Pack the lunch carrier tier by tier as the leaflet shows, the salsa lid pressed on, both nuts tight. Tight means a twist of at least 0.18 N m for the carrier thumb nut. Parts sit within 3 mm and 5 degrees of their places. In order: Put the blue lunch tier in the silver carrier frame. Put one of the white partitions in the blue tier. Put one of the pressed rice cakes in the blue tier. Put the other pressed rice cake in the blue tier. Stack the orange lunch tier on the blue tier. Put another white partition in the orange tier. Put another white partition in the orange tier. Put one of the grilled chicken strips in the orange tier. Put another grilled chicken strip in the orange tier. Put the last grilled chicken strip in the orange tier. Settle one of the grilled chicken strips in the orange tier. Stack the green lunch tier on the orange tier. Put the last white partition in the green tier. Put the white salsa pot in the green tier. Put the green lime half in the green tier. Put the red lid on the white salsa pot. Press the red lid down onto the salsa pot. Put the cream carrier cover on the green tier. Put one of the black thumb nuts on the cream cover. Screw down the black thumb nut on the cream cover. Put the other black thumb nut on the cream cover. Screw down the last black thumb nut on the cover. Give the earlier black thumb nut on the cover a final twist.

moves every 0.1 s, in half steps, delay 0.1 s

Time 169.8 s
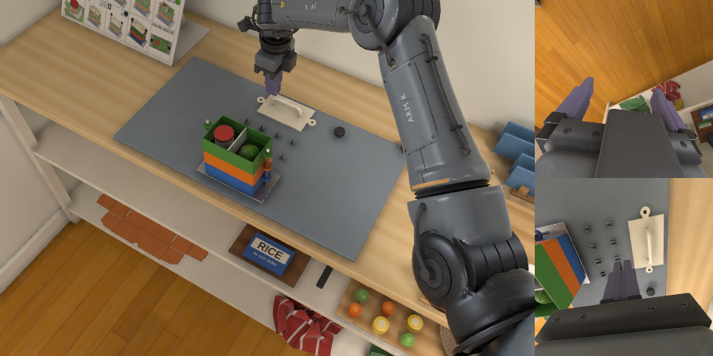C555 R506703449499600500550500586000e545600386 L495744243500600500469500595094e567712197

R422470405e493470481
R429472412e486476483
R436478420e483482485
R450492437500500500500e483494492
R465510456
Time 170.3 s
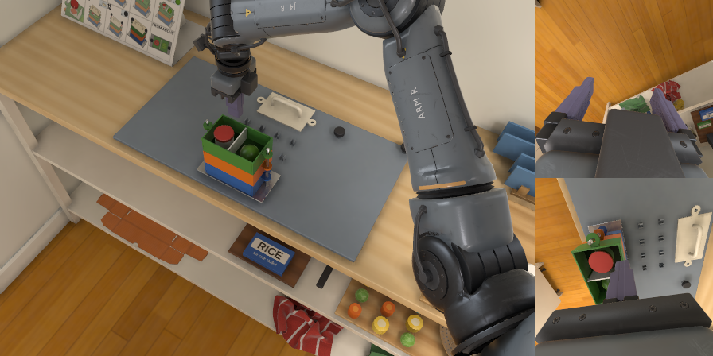C555 R486695424500600500550500586000e542592381 L495744243500600500469500595094e567712197

R481526479
R496534493
R500522500
hold
hold
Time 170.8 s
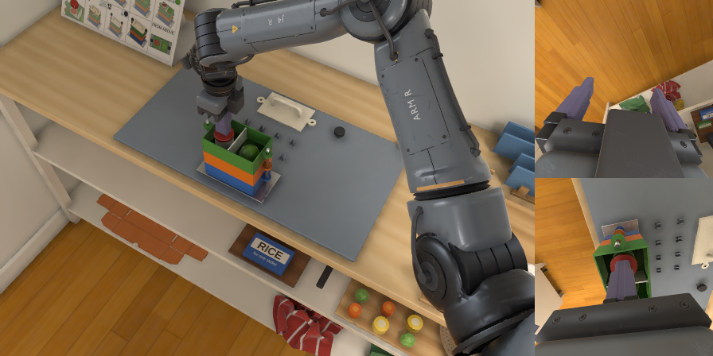C555 R481701418500600500550500586000e540595381 L495744243500600500469500595094e567712197

hold
R500502500
hold
R500502500
hold
R500502500
R500502500
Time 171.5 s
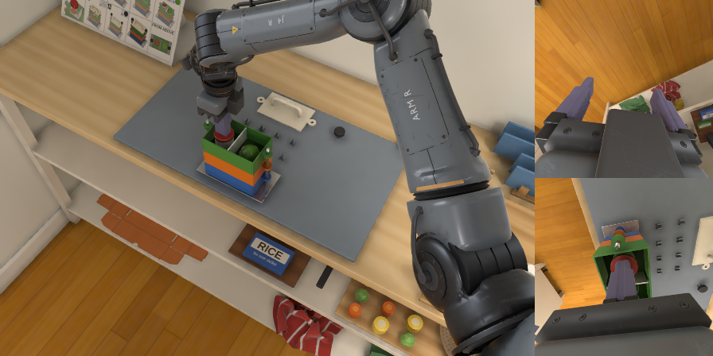C555 R481701418500600500550500586000e540595382 L495744243500600500469500595094e567712197

R500502500
R500504500
R502504499
R502504499
hold
R502506496
hold
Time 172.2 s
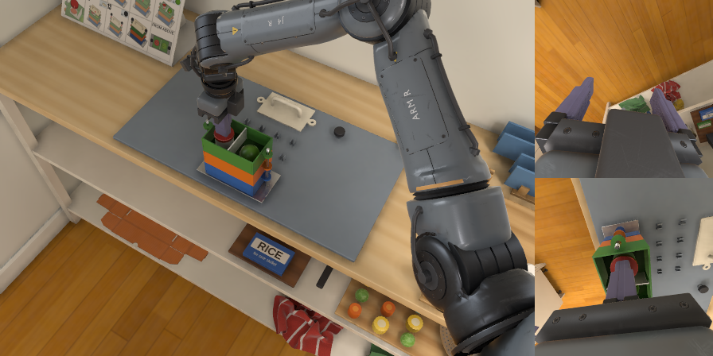C555 R481702418500600500550500586000e540595382 L495744243500600500469500595094e567712197

R504506495
hold
hold
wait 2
R504504495
hold
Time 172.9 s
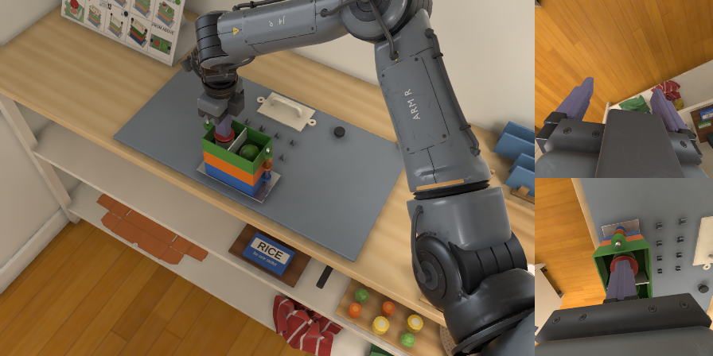C555 R481702418499600500550500587000e540595382 L495744243500600500469500595094e567712197

R503506498
hold
hold
R502484499
R504468500
R507458507
